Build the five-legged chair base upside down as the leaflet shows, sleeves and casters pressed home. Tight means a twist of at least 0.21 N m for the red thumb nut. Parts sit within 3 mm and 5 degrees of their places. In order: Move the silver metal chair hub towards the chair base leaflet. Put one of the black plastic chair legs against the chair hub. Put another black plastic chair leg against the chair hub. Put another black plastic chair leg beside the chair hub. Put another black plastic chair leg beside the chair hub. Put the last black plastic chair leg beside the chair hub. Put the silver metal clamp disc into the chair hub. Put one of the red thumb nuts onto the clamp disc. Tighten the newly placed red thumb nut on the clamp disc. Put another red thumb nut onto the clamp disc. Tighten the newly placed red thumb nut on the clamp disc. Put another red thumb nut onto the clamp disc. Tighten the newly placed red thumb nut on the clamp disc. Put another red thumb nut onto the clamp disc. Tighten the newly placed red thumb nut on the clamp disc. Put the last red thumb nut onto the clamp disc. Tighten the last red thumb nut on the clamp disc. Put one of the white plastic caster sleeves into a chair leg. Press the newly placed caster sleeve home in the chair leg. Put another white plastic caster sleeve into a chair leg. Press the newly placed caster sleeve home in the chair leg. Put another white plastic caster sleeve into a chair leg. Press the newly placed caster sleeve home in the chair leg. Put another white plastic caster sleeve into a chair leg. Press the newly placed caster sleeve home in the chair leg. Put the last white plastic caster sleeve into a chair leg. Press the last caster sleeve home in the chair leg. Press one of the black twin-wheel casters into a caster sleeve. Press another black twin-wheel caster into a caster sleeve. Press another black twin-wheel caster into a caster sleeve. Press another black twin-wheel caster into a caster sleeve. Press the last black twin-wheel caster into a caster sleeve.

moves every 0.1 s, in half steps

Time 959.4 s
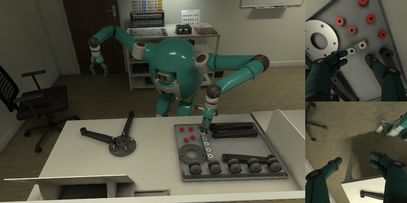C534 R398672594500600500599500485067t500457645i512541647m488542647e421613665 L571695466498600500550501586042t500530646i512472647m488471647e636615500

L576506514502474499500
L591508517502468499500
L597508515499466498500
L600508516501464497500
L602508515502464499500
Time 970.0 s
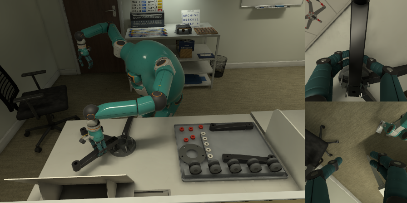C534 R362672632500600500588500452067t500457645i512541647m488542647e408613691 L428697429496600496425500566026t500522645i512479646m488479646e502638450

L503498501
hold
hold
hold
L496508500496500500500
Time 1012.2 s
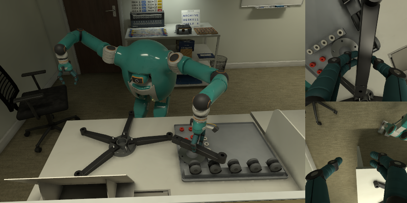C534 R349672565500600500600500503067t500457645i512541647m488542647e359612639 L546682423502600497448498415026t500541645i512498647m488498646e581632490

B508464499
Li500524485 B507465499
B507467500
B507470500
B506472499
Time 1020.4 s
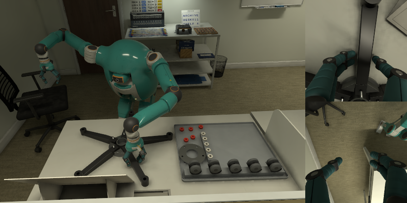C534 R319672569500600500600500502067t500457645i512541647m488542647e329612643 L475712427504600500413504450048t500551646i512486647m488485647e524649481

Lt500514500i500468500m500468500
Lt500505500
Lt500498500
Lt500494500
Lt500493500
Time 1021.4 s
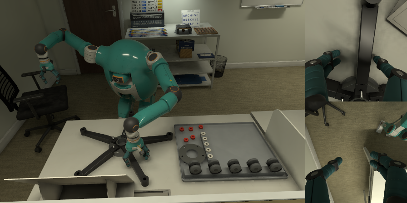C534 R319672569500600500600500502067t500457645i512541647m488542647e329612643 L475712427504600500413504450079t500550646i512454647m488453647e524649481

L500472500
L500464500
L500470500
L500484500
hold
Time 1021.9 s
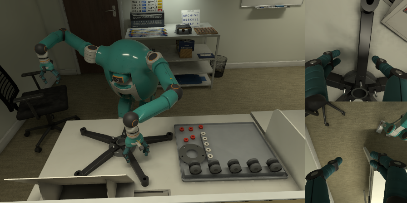C534 R318672569500600500600500502067t500457645i512541647m488542647e329612643 L475705427504600500413504450077t500548646i512454647m488453647e524646480

hold
hold
L487480500500494500500t500494500i500508500m500508500
L470462498500486500500t500490500i500511500m500512500
L445466496498476501500i500511500m500512500
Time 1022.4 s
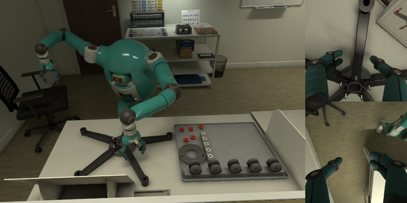C534 R319672569500600500600500502067t500457645i512541647m488542647e329612643 L470700426504600500417503444062t500541646i512462647m488461647e522644480

L426484494498468501500t500489500i500510500m500511500
L419490494498466501500t500496500i500505500m500505500
L418490497498464501500t500495500i500505500m500504500
L422490508498464501500t500497499i500503499m500503499
L428492519498464501500t500489498i500509498m500509498
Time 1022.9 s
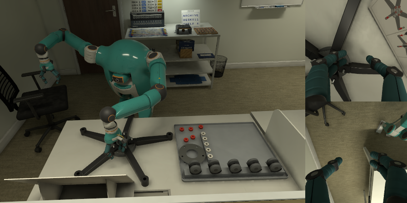C534 R318672569500600500600500502067t500457645i512541647m488542647e329612643 L449697427503600500440502420045t500533645i512470647m488470646e503643477

L432490530498464501500t500497499i500503499m500503499
L438490541500464500500t500500501i500499501m500499501
L444490551501464502500i500496501
L446492559499464503500t500502501
L453492560498466501500m500499500
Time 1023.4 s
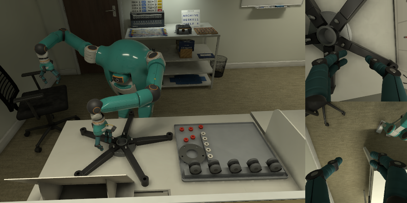C534 R319672569500600500600500502067t500457645i512541647m488542647e329612643 L432694440503600499471500404043t500531646i512470647m488471647e495644477

L456492558500470500500
L467494543501476502500
L479496528501484502500
L492498514
hold
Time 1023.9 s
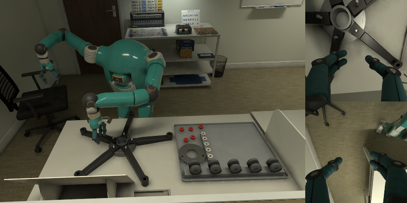C534 R319672569500600500600500502067t500457645i512541647m488542647e329612643 L426693448502600500486500401044t500531646i512470647m488470647e493645478

hold
hold
B499500503
B497498511
B494495523
B491492535
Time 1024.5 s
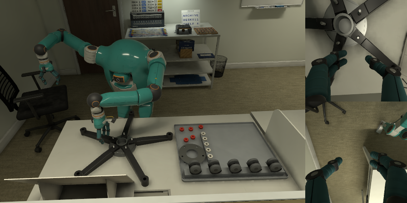C534 R319672564500600500600500507067t500457645i512541647m488542647e327612640 L433693449502600500491500400044t500531646i512470647m488470647e496645481

B488490546
B485488555
B483487563
B482485569
B482484573
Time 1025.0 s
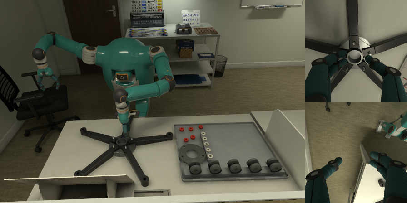C534 R326671545500600500595500530067t500457645i512541647m488542647e316612621 L463693459502600500514500401044t500531646i512470647m488470647e517645503

B481483575
B481484575
B482484573
B483485569
L499502498 B484486564
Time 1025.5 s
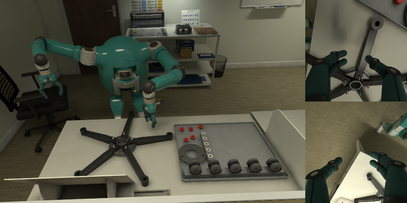C534 R340672524500600500583500555067t500457645i512541647m488542647e309612594 L495693479502600501541500409044t500531646i512470647m488470647e535645536

B485488555
B488490546
B491493535
B494495524
B497498512
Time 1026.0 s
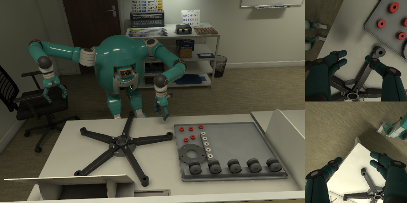C534 R348672515500600500575500567067t500457645i512541647m488542647e308612578 L509693493502600501554500416044t500531646i512470647m488470647e540645557

hold
hold
hold
hold
L496500500500498500500
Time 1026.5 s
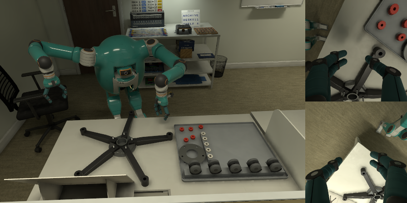C534 R349672515500600500574500567067t500457645i512541647m488542647e309612577 L509693493502600501554500416044t500531646i512470647m488470647e541645558

L480502502500490500500
L463504504500482500500
L444506506498474501500
L428510505498466501500
L423510505500462500500
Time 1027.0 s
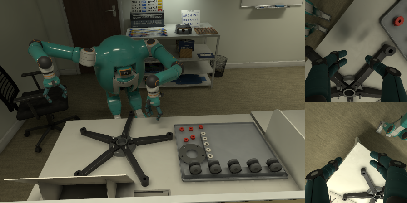C534 R349672515500600500574500567067t500457645i512541647m488542647e309612577 L495695494501600501572500431044t500531646i512470647m488470647e536647556

L424508507500462500500
L424508507498464501500
L423510505498464501500
L421510506498462501500
L421508506500462500500
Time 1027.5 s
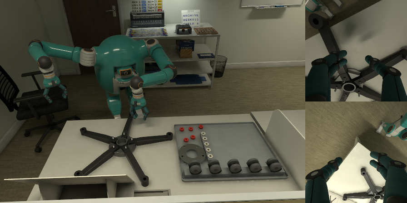C534 R349672515500600500574500567067t500457645i512541647m488542647e309612577 L473697496501600500592499460044t500531646i512470647m488470647e524650550

L424508507501462502500
L426510506499464503500
L432514505498466501500
L444516506500472500500
L467520502500484500500
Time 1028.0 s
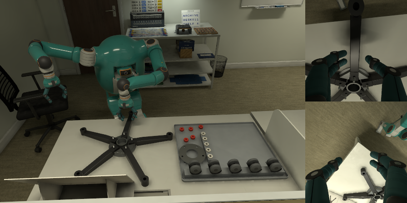C534 R349672515500600500574500567067t500457645i512541647m488542647e309612577 L455701497500600500599500489044t500531646i512470647m488470647e510653547

L488520502498494501500
L498514501
hold
hold
hold
hold
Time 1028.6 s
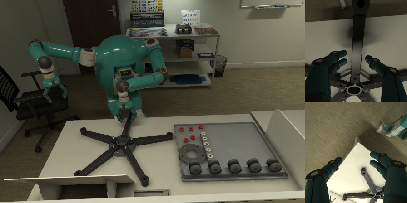C534 R349672515500600500574500567067t500457645i512541647m488542647e308612577 L455703497500600500600500491044t500531646i512470647m488470647e509654547

L502520499
L504538498502502499500
L502542499
L500538500
L500530500
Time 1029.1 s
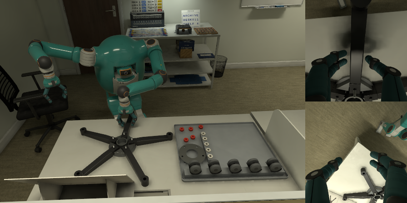C534 R349672515500600500574500567067t500457645i512541647m488542647e309612577 L455711497500600501599500490044t500531646i512470647m488470647e509658548

L502520499
L502510499
L500504500
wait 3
Lt500495500i500505500m500505500
hold
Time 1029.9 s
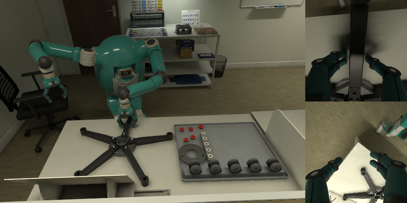C534 R349672515500600500574500567067t500457645i512541647m488542647e309612577 L455714497500600500599500490043t500531646i512470647m488470647e508659549

Lt500495500i500505500m500505500
Lt500494500i500505500m500505500
Lt500495500i500505500m500505500
Lt500499500i500505500m500505500
Lt500498500i500501500m500501500
Lt500488496i500507497m500508497
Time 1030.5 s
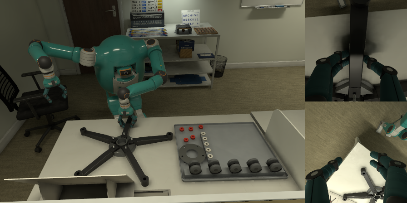C534 R349672515500600500574500567067t500457645i512541647m488542647e308612577 L455714497500600500599500490029t500524646i512478647m488478647e508659549

Lt500478491i500514495m500515495
Lt500472487i500520492m500520492
hold
Li500521492m500521492
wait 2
L502498499500502500500
hold
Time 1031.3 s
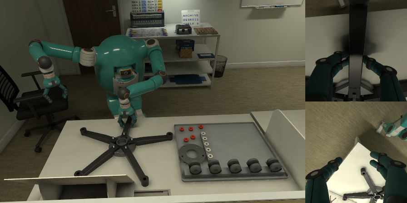C534 R349672515500600500574500567067t500457645i512541647m488542647e309612577 L455714497500600501599500489026t500521645i512478646m488478646e509659549

hold
L501500502
hold
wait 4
L500498500t500487496i500511497m500511497
Lt500501500i500501500m500501500
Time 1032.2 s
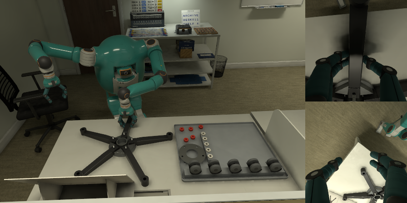C534 R349672515500600500574500567067t500457645i512541647m488542647e308612577 L456714497500600501599500489027t500522645i512478646m488478647e509659549

Lt500501500i500499500m500499500
Lt500502500i500497500m500497500
Lt500502500i500496500m500496500
Lt500506500i500493500m500493500
Lt500506500i500495500
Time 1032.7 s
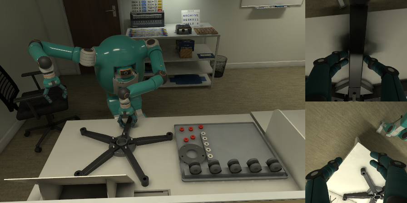C534 R349672515500600500574500567067t500457645i512541647m488542647e309612577 L456714497500600500599500489038t500528646i512472647m488472647e509659549

hold
hold
Li500499500
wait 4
L500494500
L500482500
L500470500
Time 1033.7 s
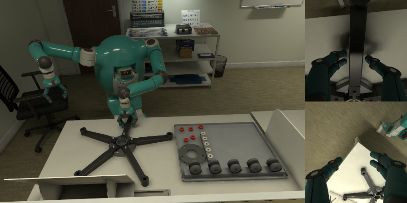C534 R349672515500600500574500567067t500457645i512541647m488542647e309612577 L456712497500600501599500489044t500531646i512470647m488470647e509659548

L500464500
L500470500
L498484501
hold
L500500500
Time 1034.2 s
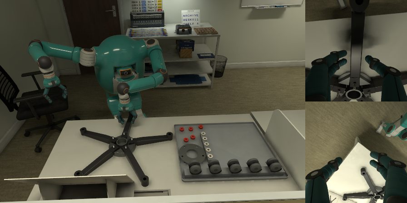C534 R349672515500600500574500567067t500457645i512541647m488542647e309612577 L455706497500600500599500489044t500531646i512470647m488470647e509656548

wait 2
Lt500501500
Lt500507502i500494502m500494502
Lt500520504i500479503m500480503
Lt500533502i500470502m500468502
Lt500536498i500464498m500467499
Li500474496m500474496
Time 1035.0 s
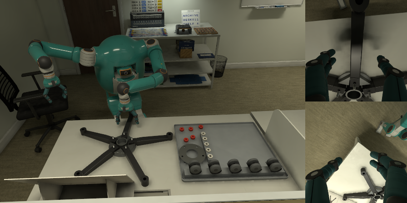C534 R349672515500600500574500567067t500457645i512541647m488542647e309612577 L456707497500600500599500489104t500562649i512441650m488441650e509656548

Lt500514497i500485497
Lt500505498m500493498
hold
L503498501500502500500t500496500i500505500m500504500
L514480501500504500500t500488500i500512500m500512500
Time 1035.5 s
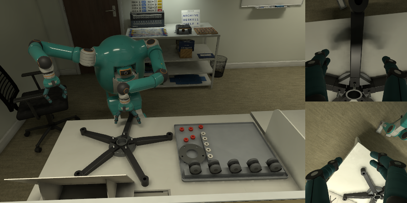C534 R349672515500600500574500567067t500457645i512541647m488542647e309612577 L456706497500600501599500488126t500572646i512430647m488429647e510656548

L531466503500508500500t500488500i500512500m500512500
L564474509500514500500t500490499i500511499m500511499
L589488513500520500500t500493500i500511500m500511500
L601496514500524500500t500495500i500511500m500512500
L601498514500524500500t500495500i500512500m500512500e583488532
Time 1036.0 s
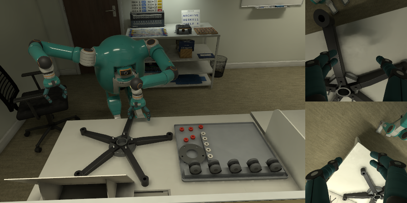C534 R349672515500600500574500567067t500457645i512541647m488542647e309612577 L474701500500600500596500474095t500558646i512446647m488446647e526654552

L602498513500524500500t500494500i500512497m500512497e581482536
L602498513502524499500t500492499i500512492m500512492
L602498515502524499500t500491500i500513486m500513486
L602498515500524500500t500491498i500506491m500508489
L601498514500524500500t500491494i500504493
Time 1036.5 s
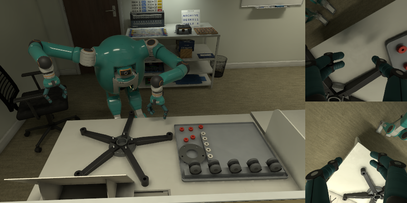C534 R349672515500600500574500567067t500457645i512541647m488542647e309612577 L505700504500600500587500450062t500546645i512466634m488467634e546650563

L602498513502524499500t500491491i500502496m500502496
L600498512500524500500t500490488
L601498514500524500500t500495493
L601498514500524500500t500497495
L601498514500522500500t500498496
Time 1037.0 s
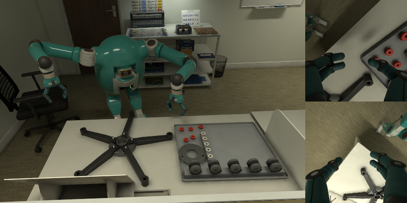C534 R349672515500600500574500567067t500457645i512541647m488542647e309612577 L533700508500600500573500432049t500535632i512468631m488468631e559647576

L601498514500522500500t500497501i500502499m500502499
L601496514499524498500t500501502i500500499m500499500
L601498514501524497500t500499500i500501500m500501500
L601498514501524497500t500500497i500499500m500499500
L591498512500522500500m500499500
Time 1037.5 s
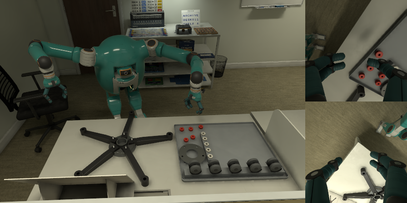C534 R349672515500600500574500567067t500457645i512541647m488542647e309612577 L559699511500600500558500418047t500533631i512469630m488469630e565644585

L579498512500520500500
L559498509499514498500
L534498504499508498500
L515500503500504500500
L504500500500502500500
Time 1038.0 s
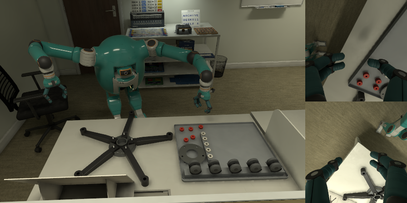C534 R349672515500600500574500567067t500457645i512541647m488542647e309612577 L572699513500600500548500412048t500533630i512468630m488468630e567643587

hold
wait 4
L499500498
hold
hold
hold
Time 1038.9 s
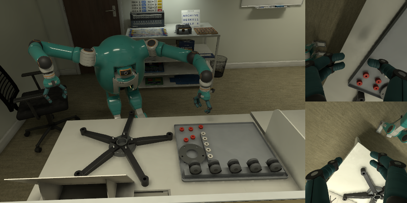C534 R349672515500600500574500567067t500457645i512541647m488542647e309612577 L572699513500600500548500412048t500533630i512468630m488468630e567643587

B501501497
B503502488
B506504476
B510507464
B513509453
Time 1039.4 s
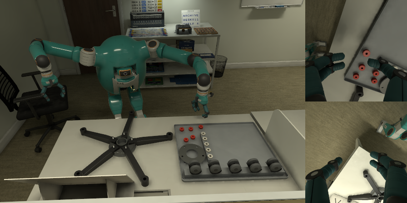C534 R343672520500600500580500560067t500457645i512541647m488542647e308612584 L565699499500600500540500408048t500533630i512468630m488468630e567643576

B515511444
B517512436
B519512431
B520513427
B521513425
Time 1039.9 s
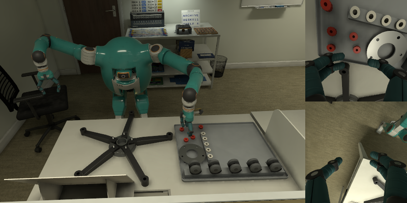C534 R330672537500600500592500540067t500457645i512541647m488542647e312612609 L542699465500600500518500402048t500533630i512468630m488468630e560643537

B521513426
B520513428
B518512433
B516511439
B514509449
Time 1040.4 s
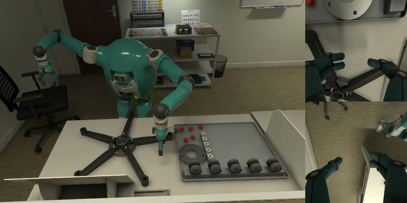C534 R320672561500600500599500513067t500457645i512541647m488542647e322612633 L503699432500600500489500401048t500533630i512468630m488468630e542643499

B511508458
B508506469
B505503481
hold
hold
